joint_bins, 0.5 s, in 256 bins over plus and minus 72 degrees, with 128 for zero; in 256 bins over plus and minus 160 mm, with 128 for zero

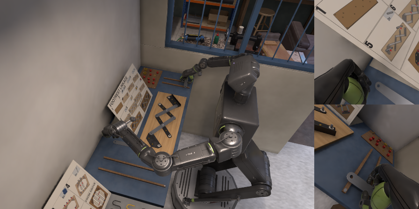R joints 95 110 -116 105 91 -33 -13, 324 -536 808, 0 0 -100, 100 7 0, 10, tips 17 28 107, 18 64 108, 7 44 68, -10 40 61, -21 40 55. L joints 76 31 -78 65 76 -52 3, 656 154 860, 0 0 -100, -86 51 0, 0, tips 21 -44 81, 18 -48 125, 6 -44 75, -10 -40 66, -22 -38 60. Torso joints 368. Base. Camera 251 863 1950, 15 -69 -71, -97 -25 4

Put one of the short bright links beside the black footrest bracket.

130 128 146 150 101 106 175 17 128 128 128 128 128 128 128 128 128 128 129 127 128 128 128 128 128 128 128 128 128 128 0 128 128 128 128 128 128 128 128 128 128 128 128 128 128 128 130 128 128 128
